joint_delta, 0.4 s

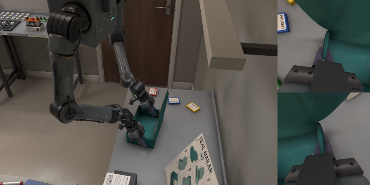R joints -3 22 -63 80 26 -41 43, 317 -113 23, 50 2 -87, 3 -100 0, 13. L joints -13 16 -52 83 36 -40 25, 305 117 38, 51 6 -86, 2 -100 -5, 13. Torso joints 748. Base. Camera 590 -1003 1169, -25 72 -64, 94 33 0

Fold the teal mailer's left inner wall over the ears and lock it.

R506484470480567484462487 L510483499453498518505494 B500500500
